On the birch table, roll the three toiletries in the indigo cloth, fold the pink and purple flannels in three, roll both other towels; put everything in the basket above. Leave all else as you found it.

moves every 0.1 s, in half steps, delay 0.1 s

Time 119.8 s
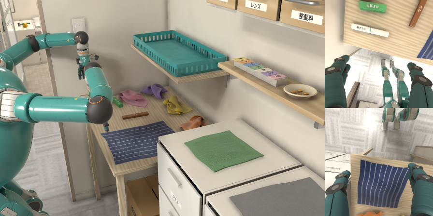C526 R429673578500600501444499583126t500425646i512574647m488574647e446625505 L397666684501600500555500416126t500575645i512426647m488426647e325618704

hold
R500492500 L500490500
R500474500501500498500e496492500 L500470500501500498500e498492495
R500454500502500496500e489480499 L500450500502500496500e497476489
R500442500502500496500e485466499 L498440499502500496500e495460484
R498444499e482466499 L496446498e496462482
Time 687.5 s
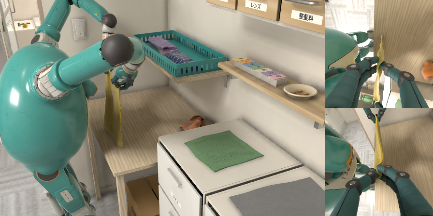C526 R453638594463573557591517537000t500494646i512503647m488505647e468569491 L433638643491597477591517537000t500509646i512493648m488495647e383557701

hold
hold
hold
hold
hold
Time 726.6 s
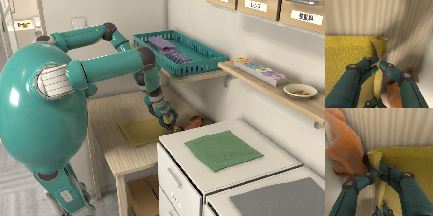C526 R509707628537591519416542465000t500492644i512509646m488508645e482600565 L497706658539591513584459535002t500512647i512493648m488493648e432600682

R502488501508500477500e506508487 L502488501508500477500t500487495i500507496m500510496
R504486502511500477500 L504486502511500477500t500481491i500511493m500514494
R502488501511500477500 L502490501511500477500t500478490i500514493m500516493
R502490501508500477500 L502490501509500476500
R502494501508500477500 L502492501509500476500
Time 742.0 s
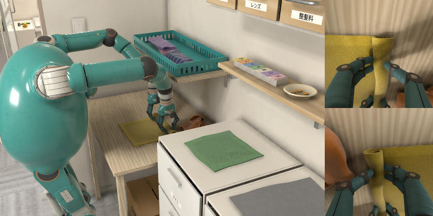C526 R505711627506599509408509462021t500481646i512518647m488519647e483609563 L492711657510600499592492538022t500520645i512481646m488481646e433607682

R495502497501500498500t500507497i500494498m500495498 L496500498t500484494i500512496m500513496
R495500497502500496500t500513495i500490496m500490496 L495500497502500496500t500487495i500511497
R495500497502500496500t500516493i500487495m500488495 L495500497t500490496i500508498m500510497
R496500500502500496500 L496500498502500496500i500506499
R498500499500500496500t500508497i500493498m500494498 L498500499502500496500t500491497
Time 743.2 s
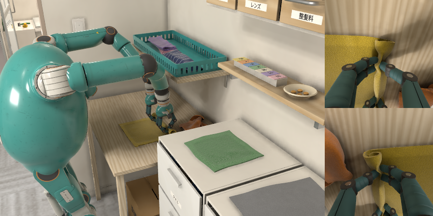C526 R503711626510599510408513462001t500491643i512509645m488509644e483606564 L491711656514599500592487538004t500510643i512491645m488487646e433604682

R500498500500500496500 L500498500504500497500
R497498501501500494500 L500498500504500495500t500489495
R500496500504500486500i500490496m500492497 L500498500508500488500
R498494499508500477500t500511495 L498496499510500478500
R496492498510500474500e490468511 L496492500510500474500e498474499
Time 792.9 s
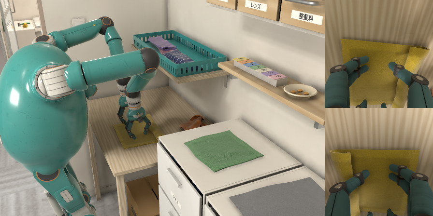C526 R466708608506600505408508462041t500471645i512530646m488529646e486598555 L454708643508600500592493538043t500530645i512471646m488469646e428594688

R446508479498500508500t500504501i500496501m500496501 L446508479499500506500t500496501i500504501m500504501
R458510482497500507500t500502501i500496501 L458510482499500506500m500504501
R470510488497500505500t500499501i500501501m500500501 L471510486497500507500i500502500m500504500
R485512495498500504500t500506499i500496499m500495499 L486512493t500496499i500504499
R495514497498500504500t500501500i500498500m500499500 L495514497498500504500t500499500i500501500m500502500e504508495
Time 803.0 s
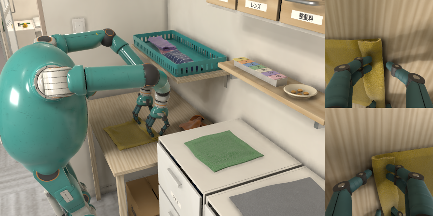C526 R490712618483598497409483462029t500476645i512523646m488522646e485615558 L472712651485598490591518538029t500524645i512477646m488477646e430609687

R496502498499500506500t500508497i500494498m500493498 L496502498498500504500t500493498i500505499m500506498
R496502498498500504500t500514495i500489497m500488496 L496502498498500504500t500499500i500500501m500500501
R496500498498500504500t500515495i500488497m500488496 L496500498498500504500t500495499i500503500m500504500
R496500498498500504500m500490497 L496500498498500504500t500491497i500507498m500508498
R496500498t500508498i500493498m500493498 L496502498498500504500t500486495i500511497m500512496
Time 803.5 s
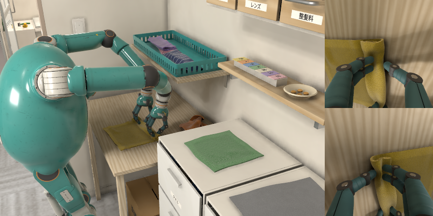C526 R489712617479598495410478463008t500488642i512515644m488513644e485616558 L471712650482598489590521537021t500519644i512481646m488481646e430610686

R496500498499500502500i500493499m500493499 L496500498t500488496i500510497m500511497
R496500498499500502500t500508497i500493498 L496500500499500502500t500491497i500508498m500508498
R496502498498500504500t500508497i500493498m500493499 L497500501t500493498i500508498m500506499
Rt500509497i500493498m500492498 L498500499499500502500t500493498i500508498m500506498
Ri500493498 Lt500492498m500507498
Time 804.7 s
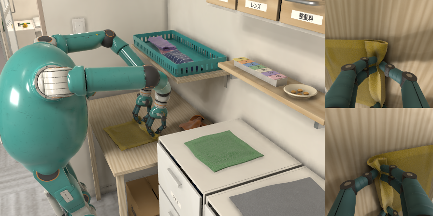C526 R487712617481598496409481462003t500490643i512511645m488509644e486615556 L470712650484598490591519537002t500509643i512489645m488490645e430608687

R495498497506500483500 L496498500508500484500
R497498496505502485500 L499498502505500485500
R501498498506500487500 L499500502506500487500m500509496
R500500500506500487500e499476502 L500500500506500487500
R503498499504500486500 L500498500507500486500
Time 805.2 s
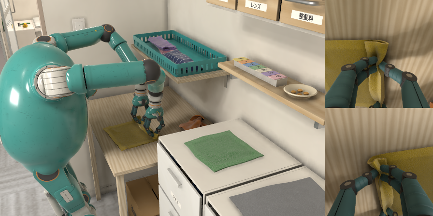C526 R487711617494600502408495462003t500489643i512510644m488509644e486610555 L470711650496600495592505538002t500509643i512489645m488490645e429603688

R504496500507500481500 L503496504509500482500
R506494501508500477500 L505496503510500478500
R508492502509500476500 L507494503509500476500t500490495
R512492503510500474500 L509492504509500476500m500509497e496492505
R511492505510500474500 L510492507512500475500e492502512
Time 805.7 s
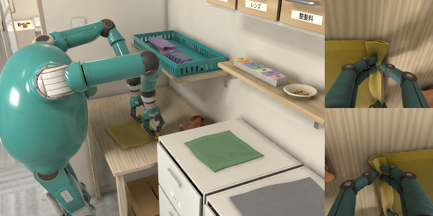C526 R489709617514599509409516462002t500489643i512510644m488509644e486602557 L471710650516599503591484537002t500509643i512489645m488491645e430596686

R511492505509500476500 L512494508512500475500e493506510
R512494503511500472500 L513492506511500472500t500489495e495512511
R510494502512500470500 L509494504512500470500e494520513
R510496502512500470500 L509496504513498468500e495528511
R512492503513500468500 L511492505514498467500i500509497e496530509
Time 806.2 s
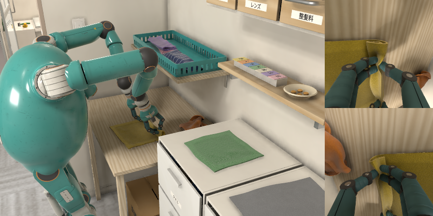C526 R492707619541589521418546466002t500490643i512510644m488508644e484599559 L475707652544589515582454534002t500510644i512490645m488492645e428600689

R508496502513502468500 L506496505513500468500
R505498503513500468500 L505498503512500470500
R505496503511500472500 L505496503513500473500m500509497e504534497
R504498500509500476500t500511495 L502498501511500477500e517516479
R503498499509500480500 L501500498508500479500t500487494i500509496e544478435
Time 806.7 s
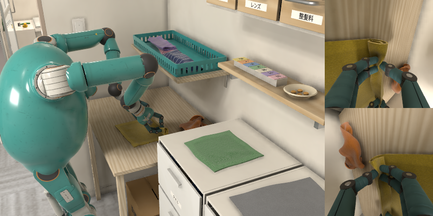C526 R494705620563572530434570472002t500490643i512509644m488508644e484607561 L477706653566572523567431527001t500510644i512491645m488492645e429608688

R502500501509500482500m500492498 L500504496507500481500e571444370
R503500499507500481500i500493498 L504498502509500482500e569446336
R501500498508500479500 L505494504509498480500e544482375
R499502502506500483500t500512495i500492498m500492497 L501498503508496484500
R500500504504500491500 L500500504504496491500
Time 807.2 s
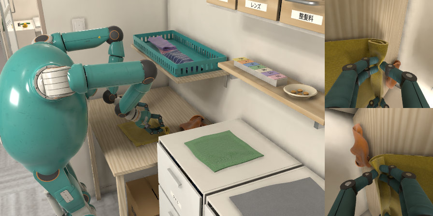C526 R495705620574558534447582478001t500490644i512509645m488507645e483614564 L478705653577557528553418521001t500510644i512491645m488492645e442601659

R499498502502500496500t500513494i500492497 L501500503
Rm500492497
R501502498t500513494
hold
hold
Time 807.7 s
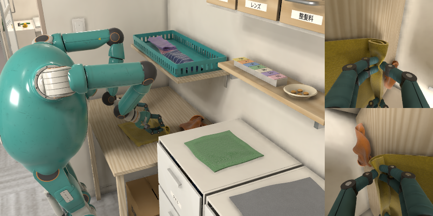C526 R495705620575556535448583479001t500490644i512509645m488507645e483614564 L478705653577556529552417521001t500510644i512491645m488492645e442602659

Ri500491497 L499502502
hold
L499500502
Rm500491496
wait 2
R499504497 L498504499
R499510497 L498510499
R496514498 L498514499
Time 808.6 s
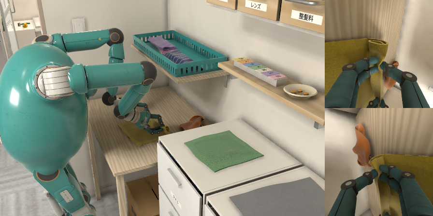C526 R495706620575556535448583479001t500490644i512508645m488507645e483615564 L478706653577556529552417522001t500510644i512491645m488492645e442603659

R496514498 L498514499
R495512497499500502500 L494512499501500503500
R495508497497500505500 L492510498499500506500
R493506497497500507500 L492506498497500505500e499494497
R491506496497500505500 L492504498496500505500
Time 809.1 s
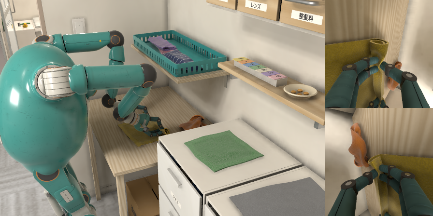C526 R493709619574558534446581478001t500490644i512508645m488507645e483616564 L477709653576558529554419522001t500510644i512491645m488492645e442605659

R489506495498500508500 L488506497496500509500
R489504495497500512500 L487506498495500511500
R491500496495500511500 L487502498496502509500e496490518
R489502495495500511500 L488502497496502509500e493492523
R489502495496500509500t500514494 L488502497496500509500e493492523
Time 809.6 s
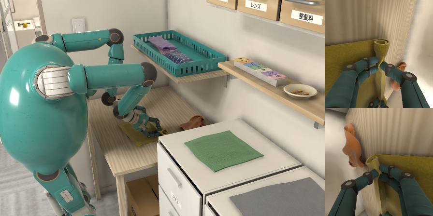C526 R491710618569565532440576475001t500490644i512509645m488507645e483615563 L474710652572565526560424524001t500510644i512491645m488492645e442603661

R491500496497500507500i500491496 L490500498496498509500m500509496e492492523
R491500496497502507500 L490500498498500510500e493494523
R495498497498502510500m500490496e502486501 L495500497496500509500e492494523
Ri500490496 L496500498497500505500e495496515
hold
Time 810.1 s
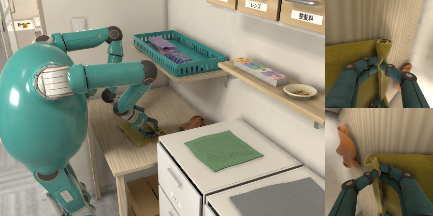C526 R488710617563572530433569473000t500491644i512509646m488508645e484611563 L471711651566572523566431527001t500510644i512491645m488492645e440601668

R499502497
hold
Rm500489496
R498500499499500502500 L497500501499500502500
R495500497497500505500 L494500499497500505500e492498516
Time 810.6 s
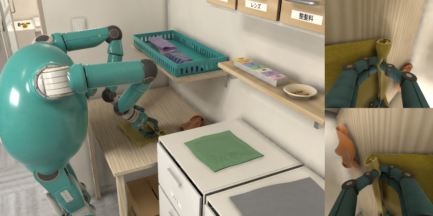C526 R488710617562573530433569473000t500491645i512509646m488508646e484611562 L471710650565572523567431527001t500510644i512491645m488492645e439601668

R493500497497500507500t500514493 L490500498497500507500e492500523
R491500496497500507500 L490500498497500507500e492500521
R493502497496500509500 L492502498498500510500e491498520
R497498496495500511500 L496498500497500512500e488490521
R497498496494500513500t500511495i500492497m500492497 L496498500494500513500t500488495i500509497m500508497
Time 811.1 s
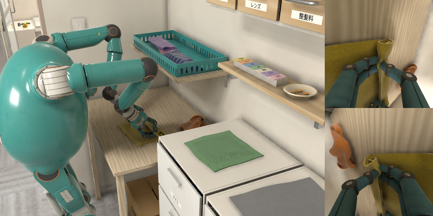C526 R486710616556578527428562470000t500491645i512509646m488508646e484608561 L469710650559578521573438529001t500510644i512491645m488492645e437599674

R497500496493500514500t500503498i500498499m500498499 L496500500493498514500i500508497e491488520
R499498497493500514500t500498501i500502501m500503501 L500498500495500515500t500491497i500506498m500506498
R498500499496500514500t500495501i500504501m500505501 L499498502495500515500t500499499i500501499m500501499e490488517
R501498498496502514500t500495501i500504501m500505501 L497498501494500513500t500504501i500497501m500496501
R500498500493502514500t500495500i500504500m500505500 L498500499494500513500t500506501i500496501m500495501e491490514
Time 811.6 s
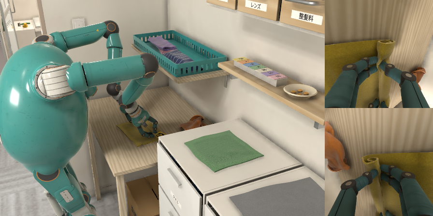C526 R485710616545586522420550467008t500487646i512512647m488512647e485604559 L468710650548586516580450533004t500511645i512489646m488490646e434596678

R497498501493500514500t500497500i500502500m500503500 L499498497494500513500t500506501i500496501m500495501
R496500500496498514500t500498500i500503500m500503500 L498498499493500514500t500506501i500496500m500495500e491488509
R496498498497500512500i500502500 L496498498494500513500t500503500m500497500
R495498497495500511500t500498500i500503500m500503500 L495498497495500511500t500502500i500497500m500497500e494496508
R492500498495500511500t500498500 L493500497498500510500t500501500e495500511
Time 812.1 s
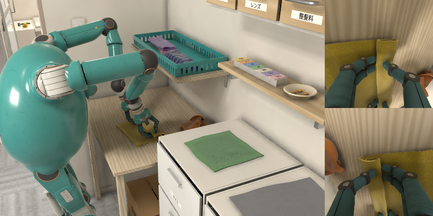C526 R484710615535592518415540465015t500483646i512515647m488516647e485601559 L467710649538592512585460535016t500517646i512485647m488484647e433593680

R493500497496500509500t500497500i500503500 L493500497498500510500t500503500i500497500m500497500e496500509
R493498497498500510500t500497500i500503500m500502500 L493500497496500509500i500497500e495496506
R493500497498500510500 L493500497496500509500m500498500e495498506
R492500498497500507500 L491500496497500507500e496502509
R490500498m500501500 L491500496i500499500m500499500e495506511
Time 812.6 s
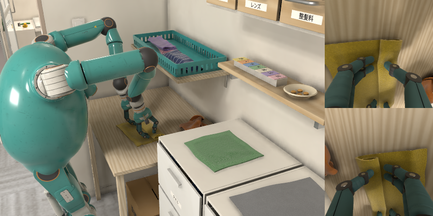C526 R481710614526595515412530464022t500480646i512519647m488519647e485599559 L464710648529595509588470536022t500520646i512481647m488481647e431593682

R490500498498500504500 L492500498498500504500e494506513
R493498497 L492498498e492506512
R494502495498500504500 L491502496498500504500e494510513
R493500497t500499500i500501500m500501500 L493500497498500504500t500501500m500499500e494508513
R493502497498500504500 L492502498498500504500e497506507
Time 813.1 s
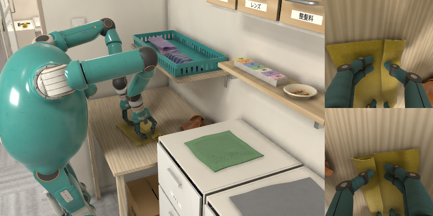C526 R479710613524596513411527463023t500479646i512519647m488519647e485598559 L462710647526596507589473537023t500521646i512480647m488481647e429595686

R492500498498500504500 L493500497498500504500e499498502
R492498498500500504500 L492498494498500504500
R491500496499500506500 L491500496498500504500
R493500497497500505500 L495500497498500504500
L496500498497500505500
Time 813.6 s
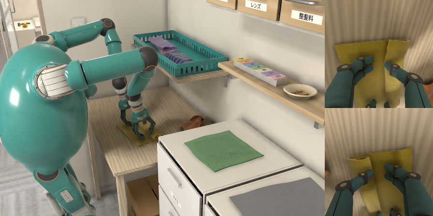C526 R477710612519597512410523463024t500479646i512520647m488520647e485598558 L460710646523597506590477537024t500522646i512480647m488480647e429595686

R498500499499500502500
hold
hold
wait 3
L501500498
hold
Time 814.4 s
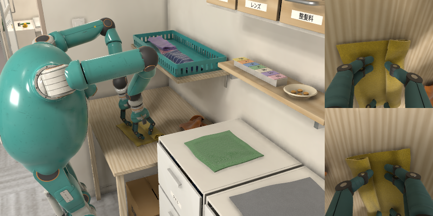C526 R476710612519598512410522463024t500479646i512520647m488520647e485598558 L460710646521598505590478537024t500522646i512480647m488480647e429595686

hold
hold
R509494504498500504500t500498500i500502500m500502500 L505492503501500503500t500502500i500497500m500498500
R518486509497500505500t500497500i500503500m500504500 L511484505499500506500t500503500i500496500m500496500e495488502
R528480511497500505500t500496500i500504500 L519482507497500507500t500503500i500496500e494486504
R535484514496500509500 L526486510496500509500t500503500i500497500e496486498
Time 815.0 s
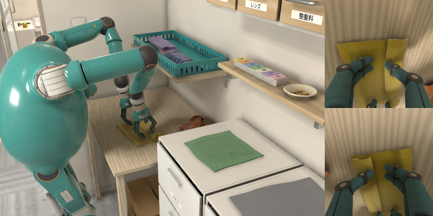C526 R479708613516598510409519463028t500477646i512522647m488522647e485596558 L461708646518598504591481538029t500523646i512478647m488478647e429592686

R547494518493500514500 L538492518495500515500e497506507
R554498521492500521500 L551498522492500521500m500499500e496528514
R548506520491500524500 L548508520489500523500
R540504519491500524500t500499500i500501500m500502500 L541504515489502523500
R523510508493498519500 L523508508491502520500
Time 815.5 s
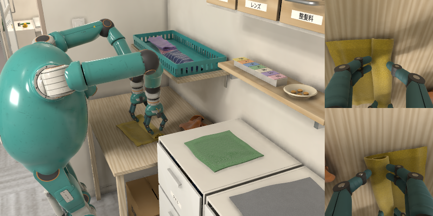C526 R492707619499600503407500462032t500475646i512524647m488524647e486605557 L473707651501600497592500538033t500526646i512476647m488476647e429600687

R507514503496498514500t500498500i500502500 L508512502493500514500
R502516501496500509500 L502516501495500511500
R502518501496500509500t500498500i500502500m500502500 L502520501495500511500
R502516501496500509500 L502516501497500512500
R502512501496500509500t500502500i500499500m500499500 L500512500498500510500t500499500i500501500m500501500
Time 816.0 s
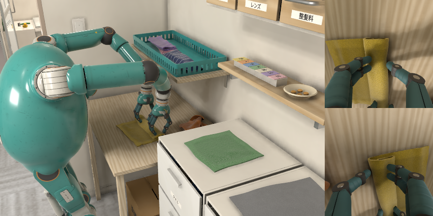C526 R493710619487599499408488462036t500473646i512526647m488526647e485612559 L474710652489599492592514538033t500526646i512476647m488476647e430607687

R500506500498500508500i500498500m500498500 L498508499497500507500t500494498i500504499m500505498
R496504498497500505500t500504500i500496500m500496500 L498504499497500505500t500489497i500507498m500509498
R496502498497500505500t500504499i500496499m500496499 L497502501497500505500t500484495i500511497m500512497
R496502498497500505500t500504500i500497500m500496500 L497502501497500505500t500486495i500511497m500512497
R495502497497500505500t500505499i500497499m500496499 L496502498497500505500t500489496i500510497m500510497
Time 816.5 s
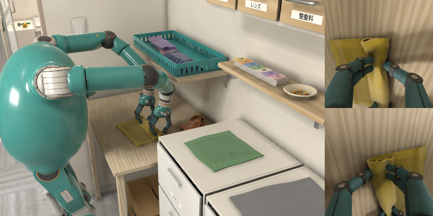C526 R493712619479598495410479463029t500476645i512522646m488522647e484617560 L474712652481597488590522537014t500514642i512483645m488483645e431612685

R495502497497500505500t500510497i500493498m500492498 L496500498498500504500t500493498i500509498m500509498
R495502497498500504500t500516494i500488496m500488496 L496500498499500502500
R495502497498500504500i500489497m500488497 L496502498499500502500t500494498m500508497
R496500498t500510496i500490497m500490497 L496502498498500504500t500493498i500508498m500509497
R498500499499500502500t500507498m500492498e500496504 L495502497t500492498
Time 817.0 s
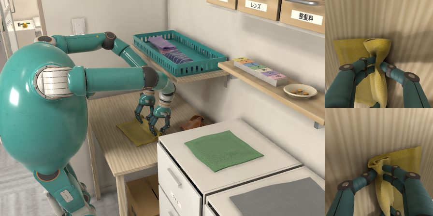C526 R491712618475597494411474463008t500489641i512514644m488513644e484618561 L473712651478597487589526537007t500511642i512487644m488487645e431612685

R498500499498500504500i500492499 L495500497499500502500
R496500498499500502500t500507498m500493498 L496500500t500492497i500508497m500509497
R496498498503500493500t500508497i500492498 L496500500503500493500t500491497i500509497m500510497
R496498498506500483500t500509497i500492498m500492498 L496500500508500484500
R495498497508500479500i500492497 L494498499510500478500
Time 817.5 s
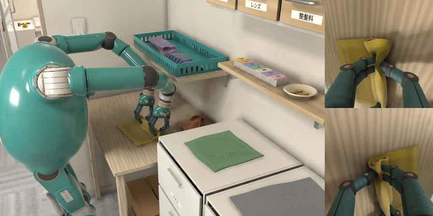C526 R490712618477597494410477463005t500489642i512512645m488511645e485615560 L472711651480597488590523537006t500510642i512488645m488487645e430610686

R495498496509500480500m500492497 L494498499510500478500
R497498496509500482500t500510496i500491497m500492497 L496500500509500482500t500490496i500510497m500510496
R498498499505500485500t500511496e500470500 L500498500507500486500
R502498501504500486500m500492497 L500498500506500487500
R502498501506500487500t500511495m500491497 L501496503504500486500t500489495m500510496e503474495
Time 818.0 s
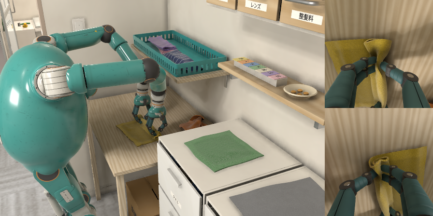C526 R489711618494600501408495462005t500489644i512511645m488510645e485607558 L472711650497600496592505538006t500511643i512489645m488488645e429602687

R503496499508500484500t500511495i500490497 L504496502507500481500
R504492500508500477500 L504494502510500478500
R508492502510500474500t500512495 L504492502511500477500e497478496
R507492503510500474500m500491497 L506492505510500474500e491494509
R507492503509500476500e487466523 L508492506510500474500e493500510
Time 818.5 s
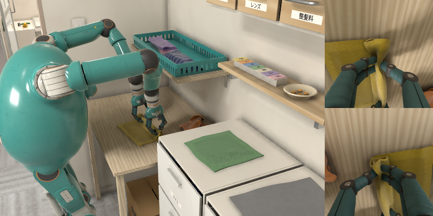C526 R491709618514599510409516462004t500489644i512510645m488509645e484598560 L473709651516599503591484538006t500511644i512489645m488488645e429596686

R510492502510502474500t500513494m500491497e488474521 L509492504512500475500
R510492502511502472500i500490497 L509492504513500473500t500488495m500510497
R508492502512500470500i500490496m500491496 L507492503512500470500
R508494502513500468500 L505494503513500468500i500509497
R507494503513500468500t500514493 L507494503513500468500t500487494
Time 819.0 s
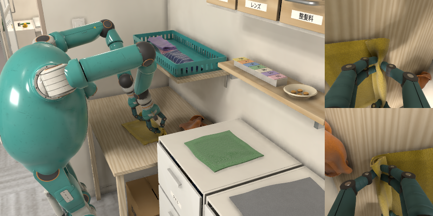C526 R494707619538590520417543465004t500488645i512509645m488509645e483596562 L475707652541590514584457534006t500512644i512490645m488490645e428599689

R505494503513500468500m500491497 L506494505513500468500i500509497e499534506
R504496502513500468500 L505496504513500468500t500486494e502534501
R504496502511500472500 L502498501511500472500
R504496502509500476500 L502498501511500477500e506526492
R502498501508500479500 L499500497509500480500m500510496e533492454
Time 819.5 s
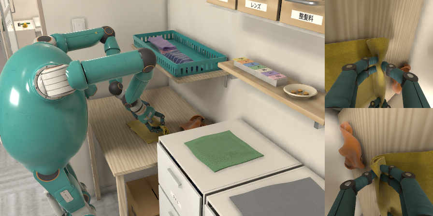C526 R495705620560575529431566471003t500488645i512509645m488508645e483601564 L477705653563575522569434528005t500513645i512491645m488490645e428607690

R501500498506500483500 L497504492506500483500e567450386
R501500498509500482500 L501500498506500483500t500485493e574438338
R501500498509500480500 L505494504509498480500e550468358
R498502499507500481500 L502496505509498482500
L498500504505498489500e507514477
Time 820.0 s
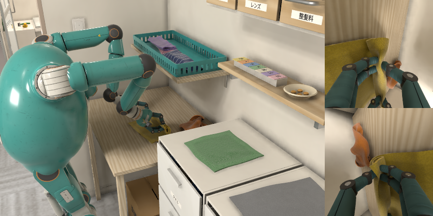C526 R496704620573559534446581478003t500488645i512509645m488507645e481609567 L478704652576559527555419522005t500513645i512491645m488491645e442600659

hold
hold
hold
R500500500
hold
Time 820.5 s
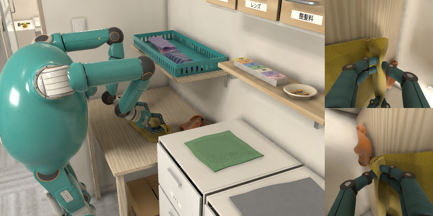C526 R496704620575556535448583478003t500488645i512509645m488507645e481610568 L478704653578556529552417521005t500513645i512491645m488491645e442601658

hold
hold
R500506500 L500506500
R500512500 L498512499
R498516499 L498516499
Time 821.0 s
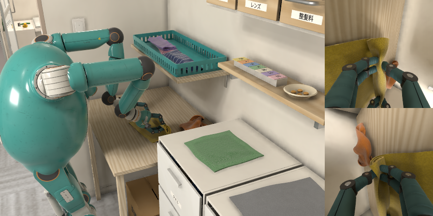C526 R496705620575556535448583478003t500488645i512509645m488507645e481611568 L478705653578556529552417521005t500513645i512491645m488491645e442602658

R496516498 L498516499500498500500
R495514497499500502500 L496514498498500504500
R495512497497500505500 L494510499497500505500
R493508497499500506500 L492506498497500505500
R491506496499500506500 L490508498497500505500
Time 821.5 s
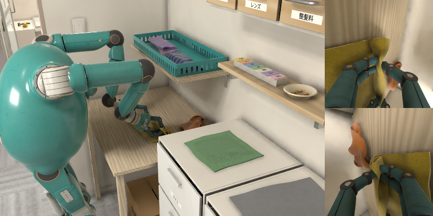C526 R495709620574559534446581478003t500488645i512509645m488507645e481613568 L477708653576558528554419522005t500513645i512491645m488491645e442604659

R489504495497500507500 L489506499497502507500
R489502495496500509500 L487504498496502509500i500509496
R489502495495500511500 L486502496495500511500e496488518
R489502495495500511500 L486502496495500511500e493490523
R487502494495500511500 L488500497497500512500e493492523
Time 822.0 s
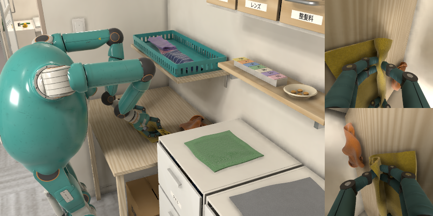C526 R491710619567567532439575474003t500488645i512509645m488508645e482611566 L473710651570566525562425525005t500512645i512491645m488490645e441602663

R487500494498502510500 L488498497498500510500e492492523
R487502494498500510500 L486502496496500509500e492494523
R487500494496500509500 L489500495496500509500e492492523
R489500495495500511500 L489502495495500511500e492494523
R491500496495500511500 L490500498495500511500e492492523
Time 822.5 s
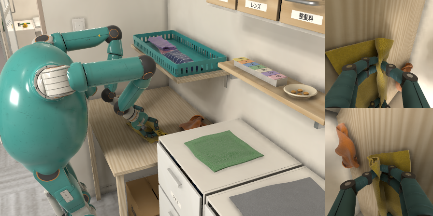C526 R487710617561574529432567472003t500488645i512509645m488508645e482608565 L470710650563574523568433528005t500512645i512491645m488490646e439600669

R495498497496500509500 L494498499496500509500e491490520
R495500497495500511500 L495500497495500511500e491492520
R497498496495502511500 L496498498495500511500e490490522
R499500497497500512500t500514494 L497500501497500512500t500488494i500508497m500509496e491490520
R498498499497500512500t500510496i500494498m500494498 L497498501497500512500t500490496i500507498m500508497
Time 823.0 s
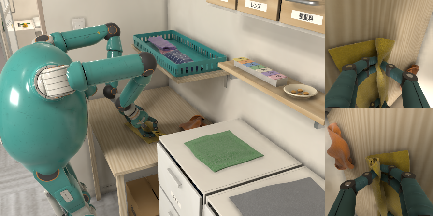C526 R486710616553581526425559469003t500489644i512509645m488508645e483604564 L468710649556581519575441530005t500512644i512490645m488490646e436598674

R498498499494500513500t500503499i500499500m500501500 L498498499494500513500t500491496i500506498m500507497e490488517
R498500499494500513500t500497501i500503501m500505501 L497498501494500513500t500494498i500504499m500505499
R498498499495500511500t500495501i500505501m500506501 L497498501495500511500t500500499i500499500m500499500e490492515
R499498497495500511500t500495501i500505501m500505501 L498498499495500511500t500504501i500496501m500496500e490494515
R496500498497500512500t500495500i500506500m500506500 L496500498495500511500t500506501i500494501m500495500e491494514
